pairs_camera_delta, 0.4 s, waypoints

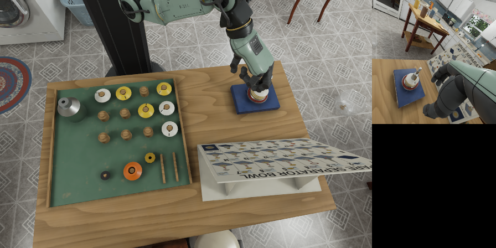R 190 -150 632, -5 35 94, 76 62 -19, 67, tips 19 13 149, 31 99 150, 8 99 150, -13 48 80. Base. Camera 707, 6 -35 -94

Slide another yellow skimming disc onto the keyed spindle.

position x=-137 y=+36 z=+29 rotation rx=-1.1 ry=+6.5 rz=+19.0 grip=+1 thumb thumb_x=+0 thumb_y=+0 thumb_z=+0 index index_x=+0 index_y=+0 index_z=+0 middle middle_x=+0 middle_y=+0 middle_z=+0 ring ring_x=+0 ring_y=+0 ring_z=+0 | base forward=+0 left=+0 turn_left=+0.0
